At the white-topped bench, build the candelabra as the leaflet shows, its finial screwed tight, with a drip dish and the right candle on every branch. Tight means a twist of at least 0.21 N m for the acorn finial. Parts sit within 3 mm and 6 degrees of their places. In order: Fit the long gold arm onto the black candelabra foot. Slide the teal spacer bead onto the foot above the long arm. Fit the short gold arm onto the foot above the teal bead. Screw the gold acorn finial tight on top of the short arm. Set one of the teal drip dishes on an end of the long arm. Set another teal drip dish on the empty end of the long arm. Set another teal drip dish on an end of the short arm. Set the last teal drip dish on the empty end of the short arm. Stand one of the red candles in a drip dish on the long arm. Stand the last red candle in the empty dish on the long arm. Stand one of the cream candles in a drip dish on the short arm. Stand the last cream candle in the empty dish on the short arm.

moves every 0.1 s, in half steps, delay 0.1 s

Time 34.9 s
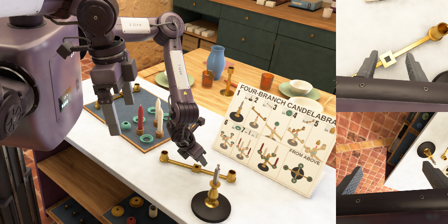C532 R483596398519598497513500599110e430524332 L543703497544585530555501416051e502587526

L499504499489532515500e462500562
L497504500491530517500e461510552
L497504500492530518500e464514544
L497502500494532517500e469512534
L496502498495532518500e473516527
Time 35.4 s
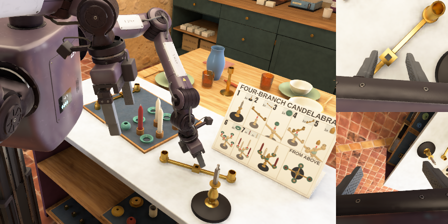C532 R483596398519598497513500599110e430524333 L543705497536593510527500404051e492589540

L494504500496532517500
L496504501498532518500
L497502500498530518500
L496502501499530517500
L494502503501532518500
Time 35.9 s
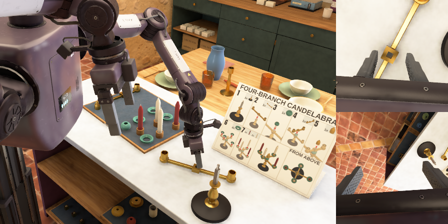C532 R483596398519598497513500599110e430524333 L542706497520598500497500400051e491589542

L493502501502532520500
L494502503503530519500e515512481
L494502503503528516500
L493504501504522513500
L497502500504518510500
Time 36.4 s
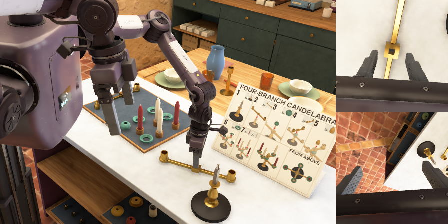C532 R483596398519598497513500599110e430523332 L541707498503600499470500405051e495590537

L497500500503512506500
L497500500500506503500
L497500500501502501500
hold
L497498500
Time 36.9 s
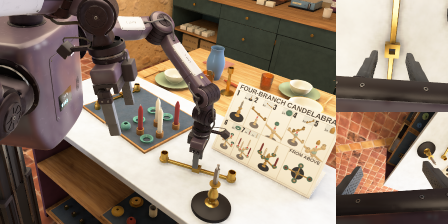C532 R483596398519598497513500599110e430523332 L541708498500600500464500407051e497591535

hold
L497500500
L499514499
L499528499500498500500
L497532500
L497526500
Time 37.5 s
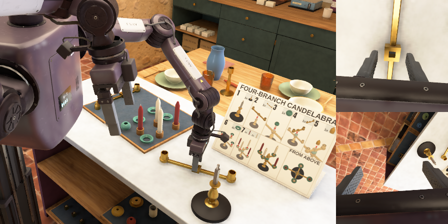C532 R483596398519598497513500599110e430523332 L541713498500600500465500406051e497594533

L497518500
L499510499
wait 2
L499498499500500500460
L499498499500500500460
L497498500500500500460
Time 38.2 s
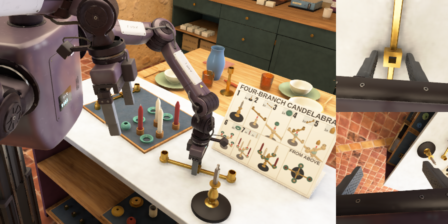C532 R483596398519598497513500599110e430523332 L541716498500600500465500406051e498595532

L497498500
hold
L499498499500500500462
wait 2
L497496500
L497488500
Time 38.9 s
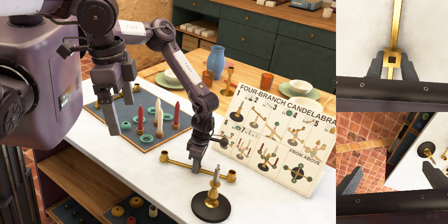C532 R483596398519598497513500599110e430523332 L541716498500600500465500406030e498595532

L499476499
L503452494500502497500
L504432486500506497500
L508412474500510500500
L516406458500514500500
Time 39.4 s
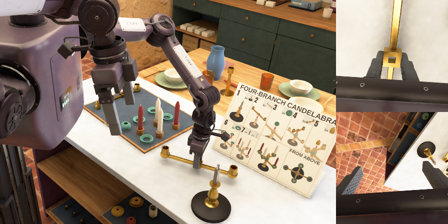C532 R483596398519598497513500599110e430523332 L542706497500600500462500407030e497589535

L525410445500516500500
L527416438500518500500
L530418435500518500500
L529420436500516500500
L527420435499516499500
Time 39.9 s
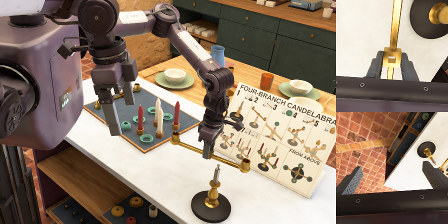C532 R484596398519598497513500599110e430523332 L549683481499600500447500415030e503579526

L527420435499516499500
L527426438500516497500
L525438445500514497500e518470446
L519458456500510500500e515482451
L511478468500506500500e512494462
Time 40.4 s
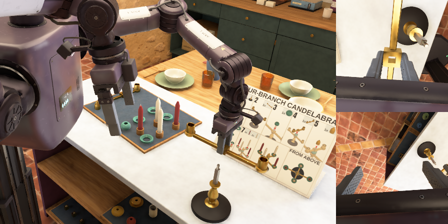C532 R483596398519598497513500599110e430524333 L557665465500600500436500423030e507572513

L505496482e508502476
L500504494e505504487
Le503504492
L499496501
L497494500
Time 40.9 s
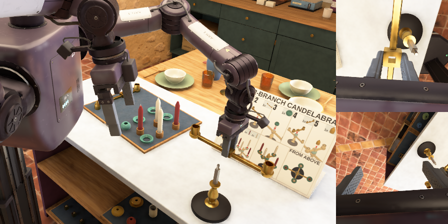C532 R483596398519598497513500599110e430524332 L559666461500600500434500425030e508572511

hold
hold
hold
L489494491
L480496481500502500500
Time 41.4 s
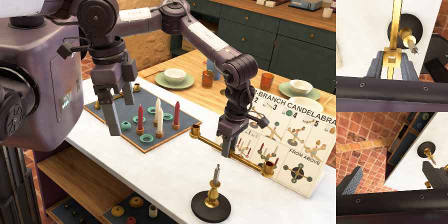C532 R484596398519598497513500599110e430524332 L558666461500600500435500424030e508572511

L469500469500504500500
L464500463500504500500
L468502467500504500500
L476504476500504500500
L486512488
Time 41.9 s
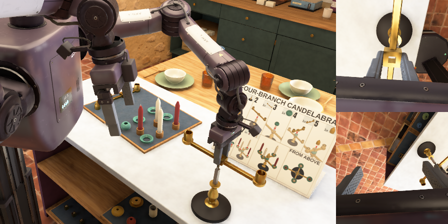C532 R483596398519598497513500599110e430524332 L551668452500600500432500427030e509574509

L494516497
L496516501
L499512501
L499510501
L497508500
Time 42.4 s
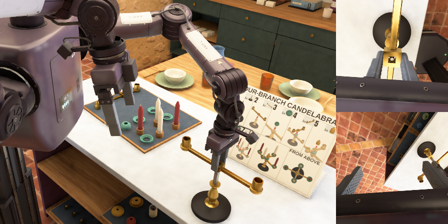C532 R483596398519598497513500599110e430524333 L550673452500600500432500427030e510577508

L496504501
L497502500
L497498500
hold
hold
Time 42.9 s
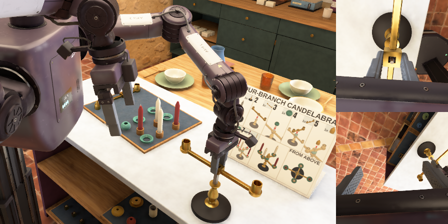C532 R484596398519598497513500599110e430524332 L550675452500600500432500427030e510578507

L497510500
L497526500
L497538500
L497540500e505518487
L497532500e505514487
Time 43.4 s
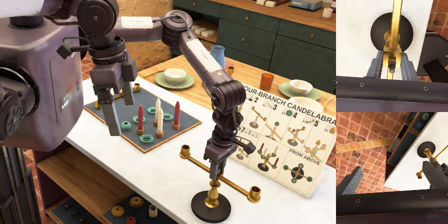C532 R484596398519598497513500599110e430524333 L550684452500600500432500427030e510582505

L497518500e502514490
L497508500499498499500e502508496
L497510500499498499514
L497504500500500500500
hold
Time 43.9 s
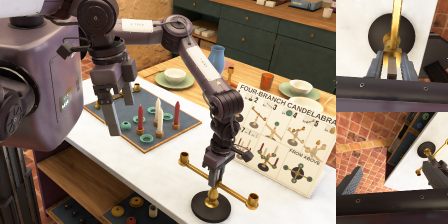C532 R483596398519598497513500599110e430524332 L550689452500600500432500427030e511584504

hold
hold
hold
L497498503
L497490503
L497478503
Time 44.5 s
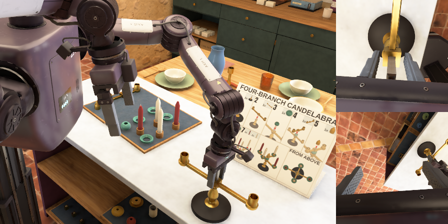C532 R483596398519598497513500599110e430524333 L550688452500600500432500427044e511584505

L496468504
L490460509
L476448524500496500500
L464442541500492500500
L452450560500486500500
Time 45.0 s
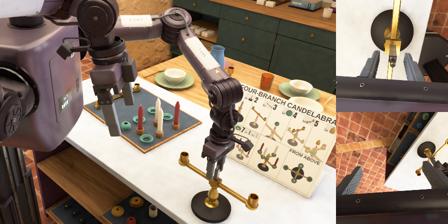C532 R483596397519598498513500599110e430524332 L547677456500600500434500425044e508577514

L443464574500480500500
L438482583500478500500
L438498583501478501500
L438512583501478501500
L439520582500478500519e438508572
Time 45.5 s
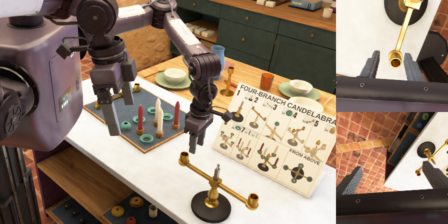C532 R483596398519598497513500599110e430524333 L531672477501600500449500414044e494576538

L438520581500478500500
L437516582501478501500
L435514583501478501500
L437510582500478500500
L435504580500478500500
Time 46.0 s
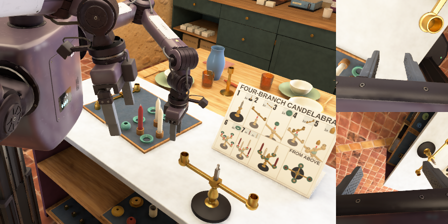C532 R483596398519598497513500599110e430524332 L514677501500600500469500405059e470581557

L434498582500476500500
L434494582500476500500
L434490576501478501500
L433486575501478501500
L434482576500478500500e384500497
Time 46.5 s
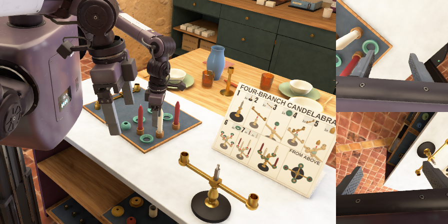C532 R483596398519598497513500599110e430524333 L496675523500600500491500400063e436587565

L433484577500478500500e393474489
Re500498503 L430488577501478501500e405460481
L433502575501476501500e420448478
L436520572500476500500e437452476
L442544564500478500500
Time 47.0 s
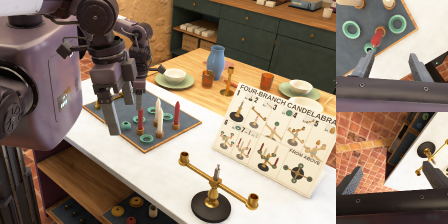C532 R483596398519598497513500599110e430524333 L478674545500600500513500401063e410577559

L449566554501478499500
L461582541501482499500
L472584526500488500500e519514509
L480572513e524518511
L488554505e522512510
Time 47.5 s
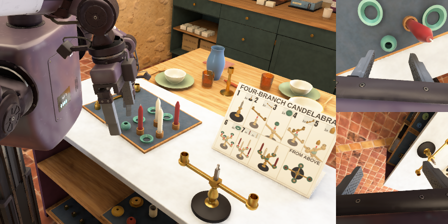C532 R483596398519598497513500599110e430524333 L467695558500600499529499404063e411578560

L493534501501500499500e517510506
L494518500
L496506498
hold
hold
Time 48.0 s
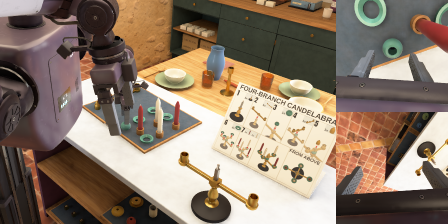C532 R483596398519598497513500599110e430524333 L466702558500600500529500404063e413579561

hold
hold
L500500497
L502500496
hold
hold
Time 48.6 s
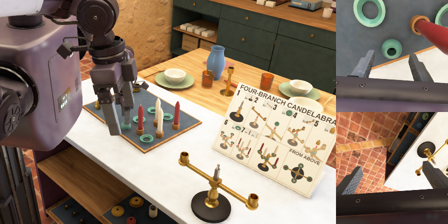C532 R483596398519598497513500599110e430524333 L466702558500600500529500404063e414579561

hold
L499510499
L499524499
L499534499
L499536499
L497528500e535504509
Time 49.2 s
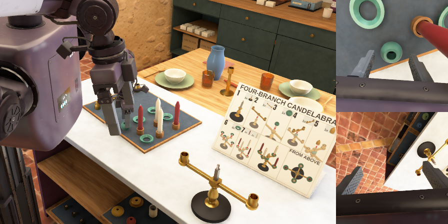C532 R483596398519598497513500599110e430524333 L466708558500600500529500404063e420581563

L497518500e534498507
L497510497e522496504
L497506497e513498502
Le510500502
hold
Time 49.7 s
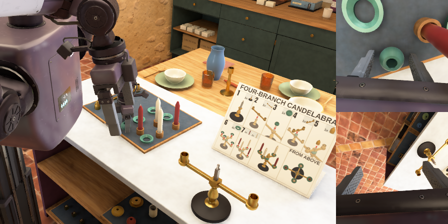C532 R483596398519598497513500599110e430524333 L466713558500600500529500404063e425580564

hold
L499498499500500500460
L499498499500500500460
L499498499500500500460
hold
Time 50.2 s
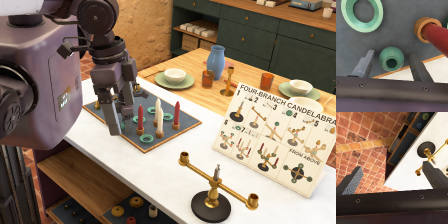C532 R483596398519598497513500599110e430523333 L466713558500600500529500404049e426580564

L499498499501500499460
L499498499501500499490
L496498498500500500490
L497490497500500500490
L499480496
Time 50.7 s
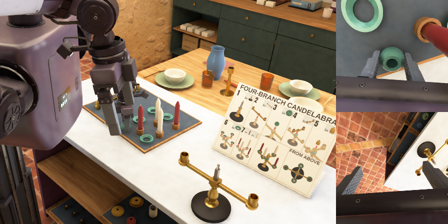C532 R483596398519598497513500599110e430523333 L466713558500600500529500404043e425580564

L501472489
L506466473
L514456453
L523448433e486500496
L534448421e507508502
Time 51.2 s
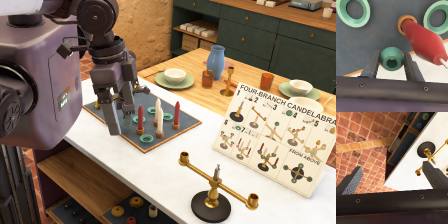C532 R483596398519598497513500599110e430524333 L470702548500600500529500404043e420578563

L541454417e528514507
L544460414e546516509
L547466414e562520509
L548468413
L549470415
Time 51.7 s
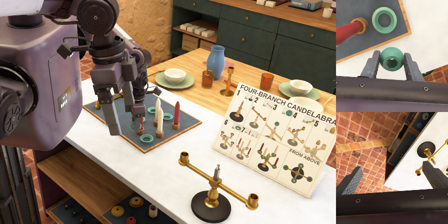C532 R483596398519598497513500599110e430524333 L483691524500600500529500404043e434583565

L549472415
L552472415
L554470416
L555468418
L558466421
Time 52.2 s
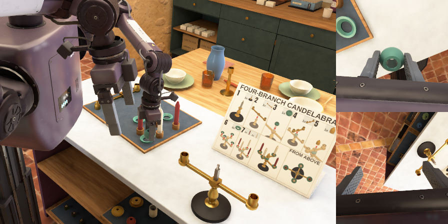C532 R483596398519598497513500599110e430524333 L498683501500600500529500404043e463587560

L559466422e604496448
L560466424e598484444
L562464425e591472439
L563464427e581458432
L566464430e574444424
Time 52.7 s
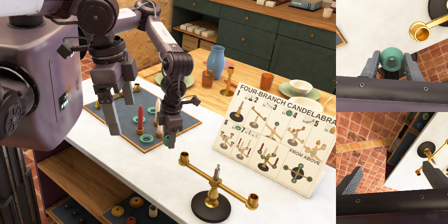C532 R483596398519598497513500599110e430524333 L514675482500600500529500404043e485584548

L567462431e563438421
L567462434e552454423
L568464435e545466421
L571468435e539466418
L574476438e535478417
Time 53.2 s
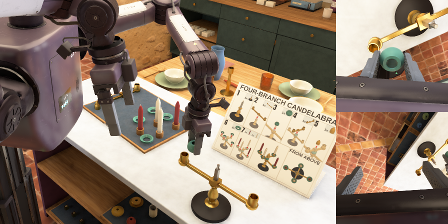C532 R483596398519598497513500599110e430524333 L536664461500600500529500404043e503568522

L571484444
L556496460
L539508478
L523512493
L510508502
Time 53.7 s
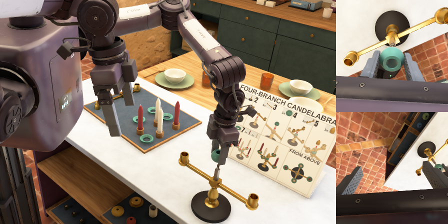C532 R483596397519598497513500599110e430524333 L550664451500600500529500404043e509569507

L503504503
hold
hold
hold
hold
hold
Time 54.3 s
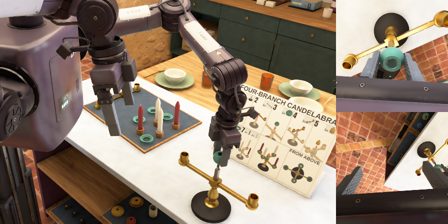C532 R483596398519598497513500599110e430524333 L551665451500600500529500404043e509569507

L496498504
hold
hold
hold
L497508500
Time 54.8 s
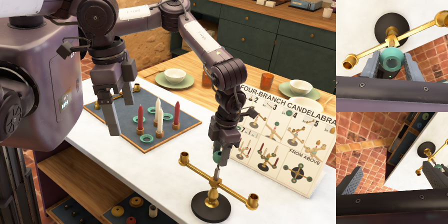C532 R483596398519598497513500599110e430524333 L551665452500600500529500404043e509569508

L499520499
L497524500
L499524501
L499520501
L496516501
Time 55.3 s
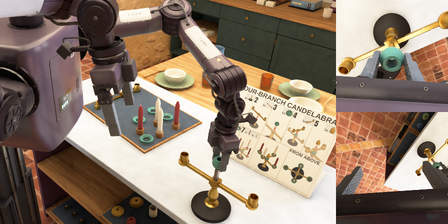C532 R483596398519598497513500599110e430524333 L551672452500600500529500404043e510573506

L497512500
L497510500
L497508500
L497506500
hold
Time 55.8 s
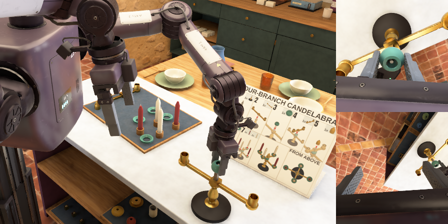C532 R483596398519598497513500599110e430524333 L550675452500600500529500404043e510574506

hold
hold
L499510501
L499522501
L497528500
L497528500
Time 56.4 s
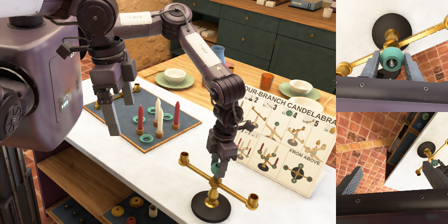C532 R483596398519598497513500599110e430524333 L551678452500600500529500404043e510577505

L499522501
L499514501
L497508500
L497506500500500500514
hold
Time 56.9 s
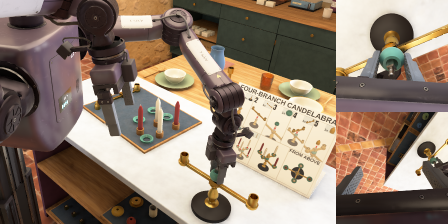C532 R483596398519598497513500599110e430524333 L551683452500600500529500404043e511579505

hold
hold
L499498501
hold
hold
L499488501
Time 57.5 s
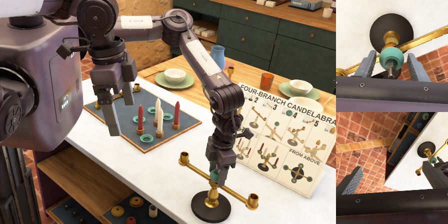C532 R483596398519598497513500599110e430524333 L551684452500600500529500404057e511580504

L497474503
L496454504e497472503
L492438510
L487434531
L482440554501498499500
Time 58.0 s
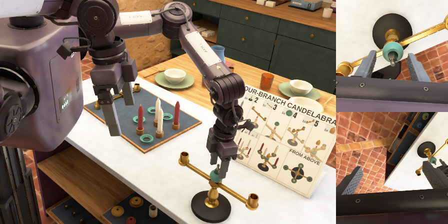C532 R483596397519598497513500599110e430524333 L550672453500600500529500404057e509572510

L476454578500496497500
L474470596500496497500
L474484605501494499500
L475492604502492496500e451494574
L475500604502494496500
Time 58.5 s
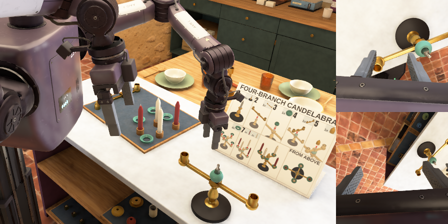C532 R483596398519598497513500599110e430524333 L544663478503600501533500406057e496567533

L474504602503494494500
L474510602503492494500
L475512604502492496500
L472512603503492497500
L470512603504492496493e431518546
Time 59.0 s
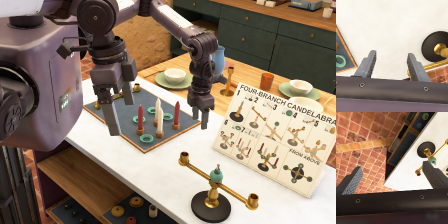C532 R483596398519598497513500599110e430524333 L538666507508600503540499408057e477573552

L468512599503494494500e423528546
L466512596503494494500e423542540
L461514597503492494500e419542533
L459514597503492494500
L457512596504492496500
